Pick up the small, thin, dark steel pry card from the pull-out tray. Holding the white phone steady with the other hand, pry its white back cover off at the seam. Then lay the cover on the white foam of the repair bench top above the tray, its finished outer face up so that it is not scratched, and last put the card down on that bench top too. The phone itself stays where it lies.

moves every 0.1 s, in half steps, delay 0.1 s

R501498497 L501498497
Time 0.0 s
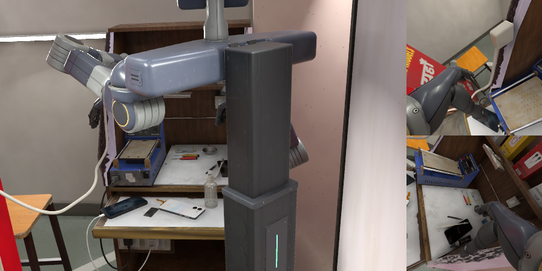C520 R517631620500600500437500578096t515488623i521606624m504606625r487607622l472604602e567639564 L408618611509599510599492487096t515512623i521394624m504394625r487393622l472396602e405543531

Lm500502500
Li498500500m500519499r500511501l500502501
Li496500500m500544485r500542494l502524507
Li495500500m502556462r502564467l506554496
Lm502543456r503553448l507562468
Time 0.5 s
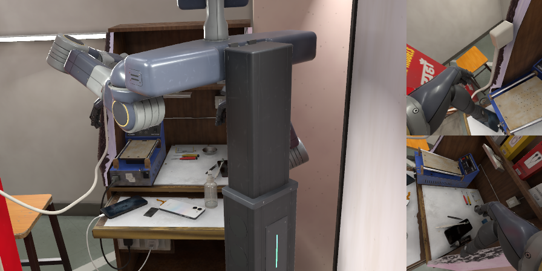C520 R517631620500600500437500578096t515488623i521606624m504606625r487607622l472604602e567639564 L409618611509599510599492487087t515512623i518395624m504426618r487420621l473409608e405543531

Li498500500m502519467r502525453l504540454
Lm501505486
Lm500501493r500500492l501500485
Lm500500495l501500497
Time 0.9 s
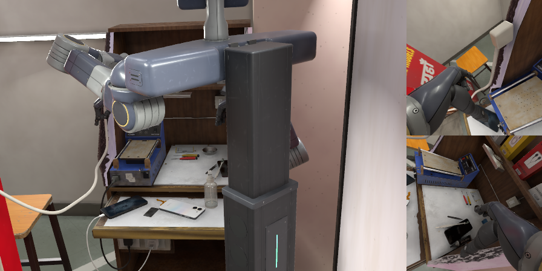C520 R517631620500600500437500578096t515488623i521606624m504606625r487607622l472604602e567639564 L409618611509599510599492487072t515512623i516395624m506457578r490460568l478461564e405543531

Rm500498500 Lr500500498l501500498
Ri498500500m500481499r500489501l500498501
Ri496500500m500456485r500458494l502476507 Ll500500498
Ri495500500m502444462r502436467l506446496 Ll500500498
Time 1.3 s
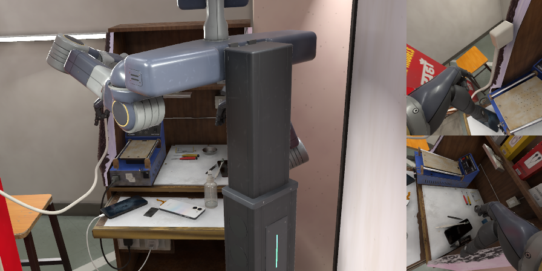C520 R517631620500600500437500578096t515488623i520606624m504595625r487601622l472603603e567639564 L409618611509599510599492487072t515512623i516395624m506456574r490460566l479461562e405543531

Rm502457456r503447447l507438468
Ri498500500m502481467r502475452l504460454
Rm501495486
Rm500498493l501500485
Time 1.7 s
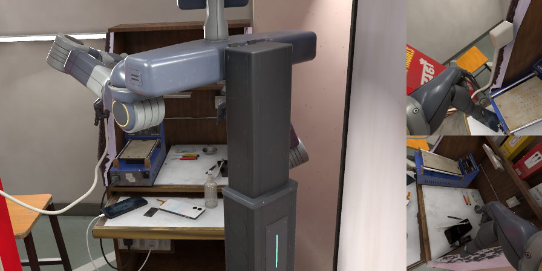C520 R517631620500600500437500578071t515488623i516604624m506544580r490540570l478538570e567639564 L409618611509599510599492487072t515512623i516395624m506456574r490460566l478461560e405543531

Rt500501500i499499500m500500495r500500498l501500494 Lt500499500i500501500
R484500489499504503500t500505501i499496501l501500496 L503504486498496497500t500491501i499509501
R460502478495512508500 L508512471494488494500t500489501i499511501
R435502465492520514500t500504501i500497501 L513518456490478492500t500486500i500515497
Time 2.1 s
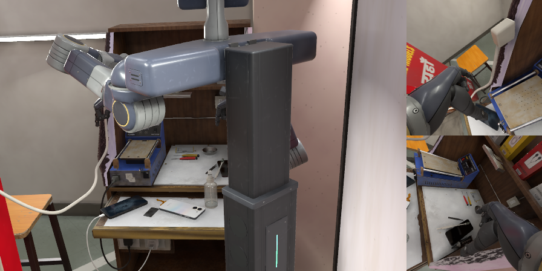C520 R515631619498600499439500579068t515491624i515603625m506544574r490540567l479539560e566639564 L409619609511599509599490490064t515507624i515400625m506456574r490460566l478461560e405543531

R417502455490524518500 L516522450489472490500t500488494i500514490
R410504448488526519500e458512493 L519524448489468490500t500487488i501515483
R411508445487528517500 L522524448490466492500t501488484i501511486
R416512442486530519500 L522522453491464496500t501489487i501508492
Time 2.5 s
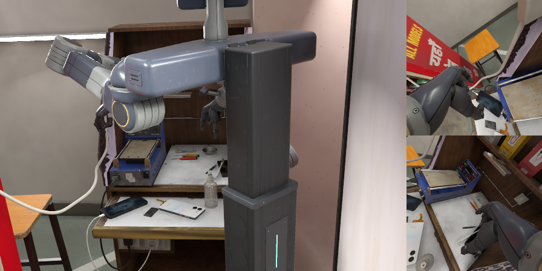C520 R496632609485599492455500589064t515493624i515601625m506544574r490540567l479539560e557642562 L413624599516599504598484513037t515490616i516420612m506456574r490460566l478461560e404544531

R418514438485530517500 L523520457491464496500t500494493i500503498
R421518434484528515500 L525518461492466495500t500497497i500503499
R424526432482528516500 L524516463492466495500t500499499i500501500
R428532432481528514500 L523516465493464497500t500496499i500504499m500500499r500500499l501500499
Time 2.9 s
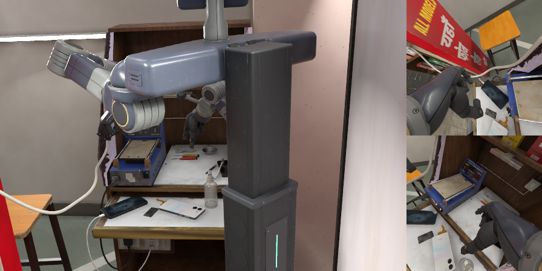C520 R478636595471594486475507597064t515493624i515600625m506544574r490540567l479539560e548644559 L418629590518598503590482539026t516482607i516426607m506456574r490460566l478461560e404547532

R433538431479526511500 L522514467493464497500t500498500i500501500m500500501r501500500
R437542431478526509500 L522514472493464497500t500496500i500504499m500500499r500500499
R442548428478526507500 L523514476493464497500t500500501i500499500m500500501r500500501
R449552423480526506500 L521512477492466498500
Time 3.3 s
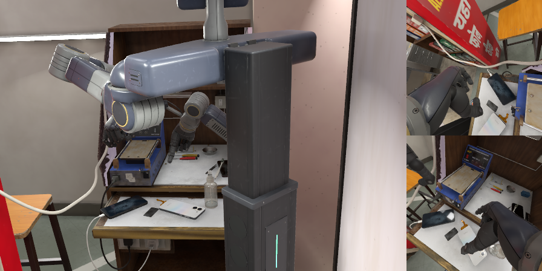C520 R462645580460589478494521598064t515493624i515600625m506544574r490540567l479539560e545645558 L423632583519598503575483563021t516479606i517429607m506456574r490460566l479461559e404550534

R459552420480526506500 L519512478492466498500t500501500
R473552416483526506500 L519512478492464498500i500499501
R487550411490528506500 L519512481494464499500
R503544415496532509500 L519512486494464499500
